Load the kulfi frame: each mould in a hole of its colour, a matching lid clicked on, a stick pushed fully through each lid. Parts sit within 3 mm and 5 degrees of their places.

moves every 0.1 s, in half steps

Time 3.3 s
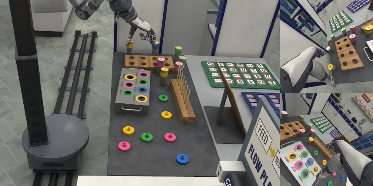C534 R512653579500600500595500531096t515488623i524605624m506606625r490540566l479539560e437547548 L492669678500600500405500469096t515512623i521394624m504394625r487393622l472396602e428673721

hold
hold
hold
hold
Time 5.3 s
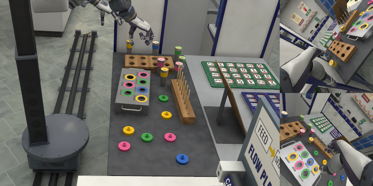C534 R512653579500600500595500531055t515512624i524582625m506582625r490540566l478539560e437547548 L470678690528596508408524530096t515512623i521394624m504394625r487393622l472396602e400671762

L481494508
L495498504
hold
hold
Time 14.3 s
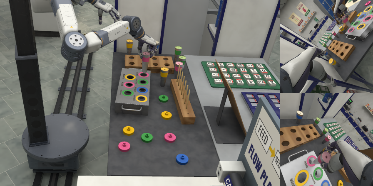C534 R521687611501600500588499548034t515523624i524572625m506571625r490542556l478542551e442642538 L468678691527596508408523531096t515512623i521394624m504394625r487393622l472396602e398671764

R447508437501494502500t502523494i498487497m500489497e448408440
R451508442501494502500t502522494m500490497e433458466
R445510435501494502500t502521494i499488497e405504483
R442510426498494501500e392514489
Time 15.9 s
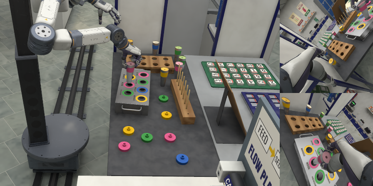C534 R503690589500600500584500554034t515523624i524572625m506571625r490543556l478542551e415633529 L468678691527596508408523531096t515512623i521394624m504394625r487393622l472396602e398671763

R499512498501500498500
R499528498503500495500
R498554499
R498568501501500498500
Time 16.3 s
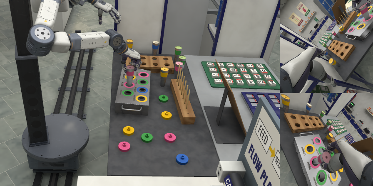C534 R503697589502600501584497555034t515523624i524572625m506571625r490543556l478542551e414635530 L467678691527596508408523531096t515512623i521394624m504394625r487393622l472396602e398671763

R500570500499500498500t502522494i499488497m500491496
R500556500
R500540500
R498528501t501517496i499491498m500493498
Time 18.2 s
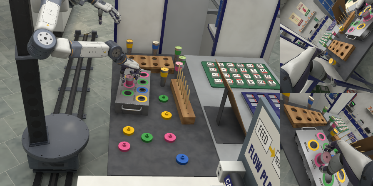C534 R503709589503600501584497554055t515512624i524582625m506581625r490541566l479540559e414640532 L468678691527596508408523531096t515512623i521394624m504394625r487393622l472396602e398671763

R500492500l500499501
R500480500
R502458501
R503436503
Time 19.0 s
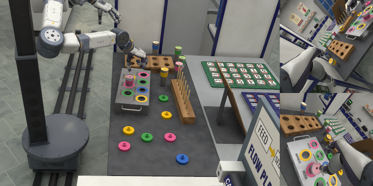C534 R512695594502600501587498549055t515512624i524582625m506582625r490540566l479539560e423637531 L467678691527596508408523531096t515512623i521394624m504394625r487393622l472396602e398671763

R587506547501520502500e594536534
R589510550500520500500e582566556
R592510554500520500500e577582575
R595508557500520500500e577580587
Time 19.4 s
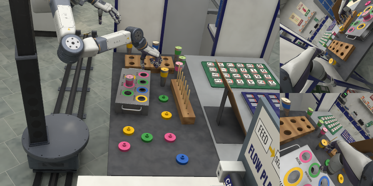C534 R530697604501600501593499536055t515512624i524582625m506582625r490540566l479539560e440648541 L467678691527596508408523531096t515512623i521394624m504394625r487393622l472396602e398671763

R593508557500518500500
R590508556500518500500
R580508549500516500500
R556506533500512500500
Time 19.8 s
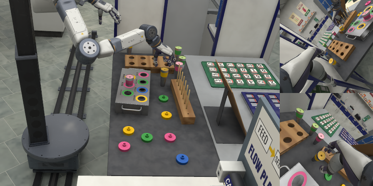C534 R547699614500600501597500525055t515512624i524582625m506582625r490540566l479539560e455659558 L468678691526596508408523531096t515512623i521394624m504394625r487393622l472396602e398671763

R533504519500508500500
hold
hold
R500500500499500498500
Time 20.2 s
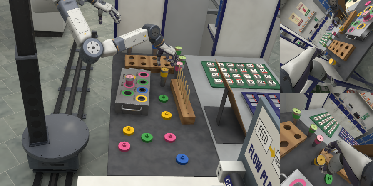C534 R550699616500600501598500522055t515512624i524582625m506582625r490540566l479539560e458660563 L468678691527596508408523531096t515512623i521394624m504394625r487393622l472396602e398671763

hold
hold
hold
hold
R499510498
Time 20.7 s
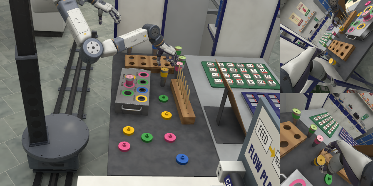C534 R550699616500600500598499522055t515512624i524582625m506582625r490540566l479539560e458660563 L468678691527596508408523531096t515512623i521394624m504394625r487393622l472396602e398671763

R499522498
R500538500
R500544500
R500542500
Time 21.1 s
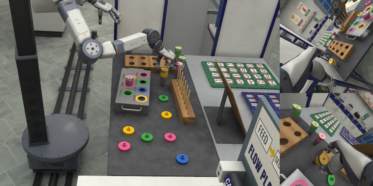C534 R550707616500600500598500522055t515512624i524582625m506582625r490540566l479539560e457662564 L468678691527596508408523531096t515512623i521394624m504394625r487393622l472396602e398671763

R500530500
R500518500498500501500
hold
hold
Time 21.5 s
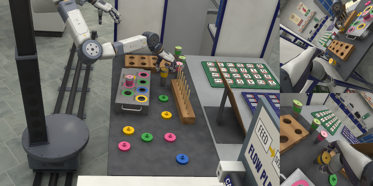C534 R550710616500600500598500522055t515512624i524582625m506582625r490540566l479539560e457663565 L468678691527596508408523531096t515512623i521394624m504394625r487393622l472396602e398671763

Rt500506500i500494500m500494500
Rt500512500i500488500m500488500
Rt500512500
Rt501504500i500498500m500499500
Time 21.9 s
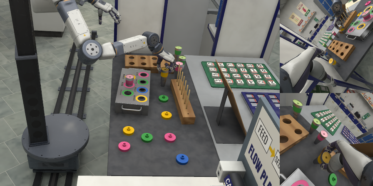C534 R550710616500600500598500522037t515520625i524572626m506572625r490540566l479539560e457663565 L468678691527596508408523531096t515512623i521394624m504394625r487393622l472396602e398671763

Rt501512498i499495499m500496499r500500498l500501498
Rt502523494i499490498m500491497r500500497l501500497
R500498500t502527492i498486497m500487496
R500484500i498486496r500500497l501500497
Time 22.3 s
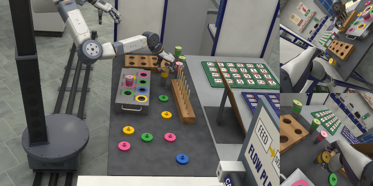C534 R550710616500600500598500522034t515524624i524572626m506573625r490540563l479539557e457663565 L468678691527596508408523531096t515512623i521394624m504394625r487393622l472396602e398671763

R500464500t502526492i498483496m500485495r500500497
R502436499l500500498
R499414498i498484496r500500497l500500498
R495406489
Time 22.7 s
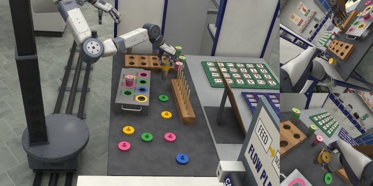C534 R550696615500600500598500522033t514523624i524571625m506572625r490540560l479539554e458660563 L468678691527596508408523531096t515512623i521394624m504394625r487393622l472396602e398671763

R486412473t503525492i498487496m500488496r500501497l500501498
R471436446501508502500t503523494i498487497m500489497l500501498
R457458421501516502500t503522494i498488497r500501498
R448486405500520500500r500501498l500501499
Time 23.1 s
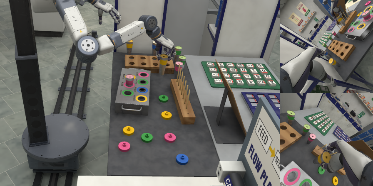C534 R544685604500600500599500515034t515523624i524571625m506572625r490541557l478540552e455654554 L468678691526596508408523531096t515512623i521394624m504394625r487393622l472396602e398671763

R444500398500518500500t502521495m500490497l500501499
R444510398500518500500t502520495i498489498r500501499
R444510398500518500500r500502499l500501499
R444512398500518500500t502520495
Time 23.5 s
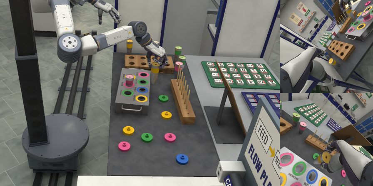C534 R532687583501600500600499503034t515523624i524571626m506572625r490543556l478542551e439647540 L468678691527596508408523531096t515512623i521394624m504394625r487393622l472396602e398671763

R444512398501518502500m500491497
R446512399501518502500t502519495
R450510404498518501500
R460508424498514501500
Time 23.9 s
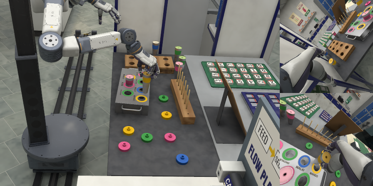C534 R522689564500600500600500491034t515523624i524571626m506572625r490543556l478542551e422644534 L468678691527596508408523531096t515512623i521394624m504394625r487393622l472396602e398671764

R472506450498510501500
R487502477t502521494m500490497
hold
hold
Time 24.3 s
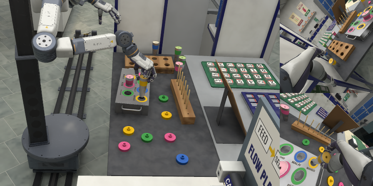C534 R519689560500600500599500488034t515523624i524572626m506572625r490543556l478542551e417644535 L468678691527596508408523531096t515512623i521394624m504394625r487393622l472396602e398671763

R500500500i499488497
Rt502522494
Rm500489497
hold
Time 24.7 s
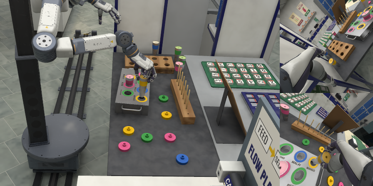C534 R519689559500600500599500488034t515523624i525571626m506572625r490543556l478542551e417644535 L468678691527596508408523531096t515512623i521394624m504394625r487393622l472396602e398671763

hold
R499512502499500498500
R495528504501500496500t501521494
R494552502501500496500
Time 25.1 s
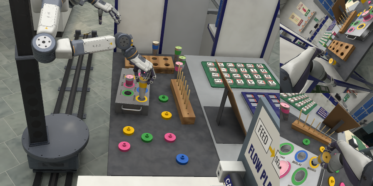C534 R519693560502600500599498488034t515523624i525571625m506572625r490543556l478542551e415646535 L468678691527596508408523531096t515512623i521394624m504394625r487393622l472396602e398671763

R496568501t502520495i498489497m500490497
R500568500
R500558500
R500540500t502521494
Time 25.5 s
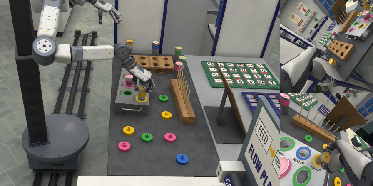C534 R519706560502600500599498488034t515523624i524571625m506572625r490543556l478542551e414651539 L468678691526596508408523531096t515512623i521394624m504394625r487393622l472396602e398671763

R498528501t502517496i498491498m500492497
R500514500t500506499i499497499m500497499
Rt500499500i500501500m500501500
Rt500497500i500503500m500503500
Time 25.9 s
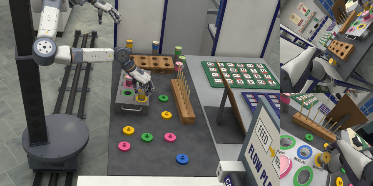C534 R519708560502600500599498488037t514521624i524572625m506573625r490543556l478542551e414652540 L467678691527596508408523531096t515512623i521394624m504394625r487393622l472396602e398671763

Rt500495500i500505500m500505500
Rt500490500i500510500m500510500r500498504l501498504
Ri500508500m500507500l500499503
Rt500495500i500505500r500498507l501498506
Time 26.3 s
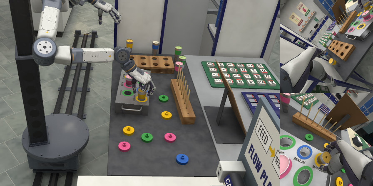C534 R519708560502600500599498488054t514512624i524581625m506581625r490541559l478541554e414652540 L468678691527596508408523531096t515512623i521394624m504394625r487393622l472396602e398671763

hold
Ri499500500r500500503l500500503
Rt501501500r500500502l500500502
Rr500500502l500500502
hold
Rr500500502
Rr500499501
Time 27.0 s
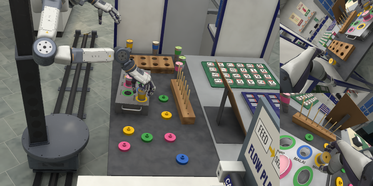C534 R519708560502600500599498488054t515512624i523582625m506582625r490541566l478540559e414652540 L468678691527596508408523531096t515512623i521394624m504394625r487393622l472396602e398671763

Rr500499501l501499501
R500492500
R500476500
R501452502
R504428507e509472481
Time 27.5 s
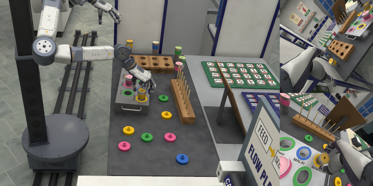C534 R519704560502600500599498488054t515512624i523582625m506582625r490540566l479539560e414651539 L468678691527596508408523531096t515512623i521394624m504394625r487393622l472396602e398671763

R518424524500498500500t500499500m500501500e530470481
R537440552500492500500
R555460577500488500500
R565474591501488502500
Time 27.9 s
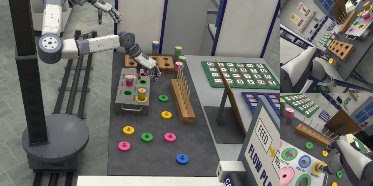C534 R525692569503600500600497492055t515512624i523582625m506582625r490540566l479539560e423647536 L467678691527596508408523531096t515512623i521394624m504394625r487393622l472396602e398671763

R568482594501488502500
R567482595500488500500
R567482595500486500500
R567482595500486500500
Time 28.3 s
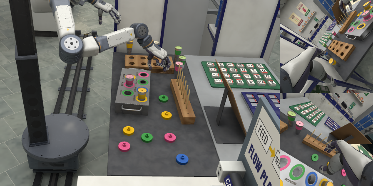C534 R538688587501600500600499500055t515512624i523582625m506582625r490540566l479539560e443649543 L468678691527596508408523531096t515512623i521394624m504394625r487393622l472396602e398671763

R569482596500486500500
R567482597502488499500
R569480596502488499500
R567482597500488500500
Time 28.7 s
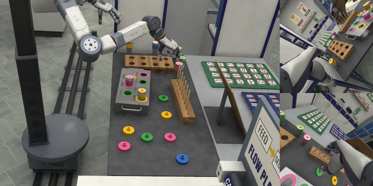C534 R552685606501600500600499509055t515512624i523582625m506582625r490540566l479539560e460654558 L468678691527596508408523531096t515512623i521394624m504394625r487393622l472396602e398671763

R567482597500486500500
R567484597500486500500
R563496590500486500500
R558518581500488500500
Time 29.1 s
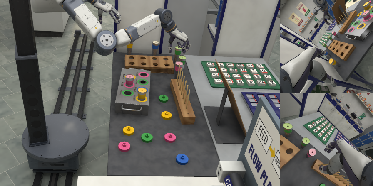C534 R565682625500600500598500519055t515512624i523582625m506582625r490540566l479539560e474654576 L468678691527596508408523531096t515512623i521394624m504394625r487393622l472396602e398671763

R543548560500492500500
R526572538
R512578517
R504564505
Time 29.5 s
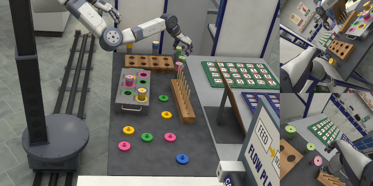C534 R571694634499600500597501522055t515512624i523582625m506582625r490540566l479539560e478656586 L468678691527596508408523531096t515512623i521394624m504394625r487393622l472396602e398671763

R500540500
hold
hold
R500500500
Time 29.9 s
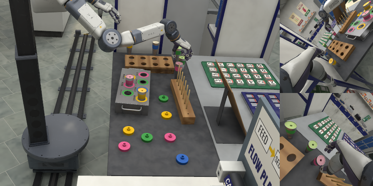C534 R572699634500600500597500522055t515512624i523582625m506582625r490540566l479539560e477657587 L468678691527596508408523531096t515512623i521394624m504394625r487393622l472396602e398671763

hold
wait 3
R500510500
R500524500
R499538498
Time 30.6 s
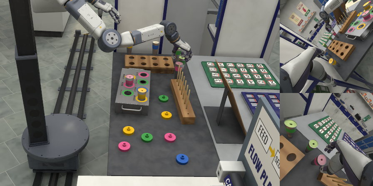C534 R571702634500600500597500522055t515512624i523582625m506582625r490540566l479539560e477658587 L467678691527596508408523531096t515512623i521394624m504394625r487393622l472396602e398671763

R500544500
R500540500
R500532500
R499518498
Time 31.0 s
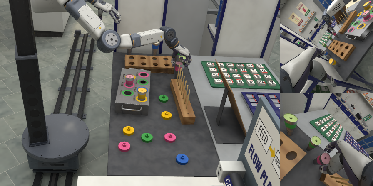C534 R572709634500600500597500522055t515512624i523582625m506582625r490540566l479539560e475660589 L468678691527596508408523531096t515512623i521394624m504394625r487393622l472396602e398671763

hold
hold
Rt500506500i500494500m500494500
R500500500t500512500i500488500m500488500
Rt500512500m500488500
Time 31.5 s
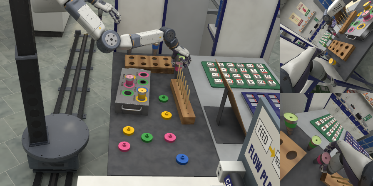C534 R571710634500600500597500522046t515516624i523577625m506577625r490540566l479539560e475660589 L468678691527596508408523531096t515512623i521394624m504394625r487393622l472396602e398671763

Rt500504500i500499500m500499500
Rt501512498i500496499m500497499r500501498l500501498
Rt502522494i499491498m500492497r500500497l500500497
R500498500t502526492i499486497m499487496l501500497
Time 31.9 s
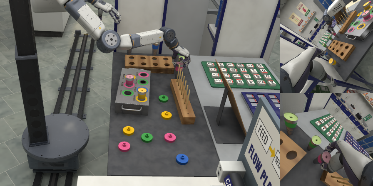C534 R571710634500600500597500522035t515523624i524573625m506573625r490540564l479539558e475660589 L468678691527596508408523531096t515512623i521394624m504394625r487393622l472396602e398671763

R500484500i498486497r500500497l501500497
R500464500t502525493i498483496m500485495r500500497
R500434500l500500498
R495416497r500500497l500500498
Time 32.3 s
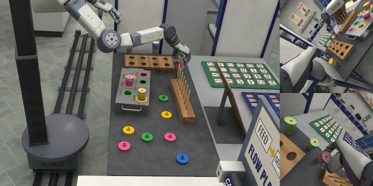C534 R571704634500600500598500522033t515524624i524572625m506572625r491540561l479539555e476659587 L468678691526596508408523531096t515512623i521394624m504394625r487393622l472396602e398671763

R474414489
R445428479t502525492i498486496m499488496r500500497l500501498
R417450469
R398468462t502524493i498487497m500489497r499501498l500501498
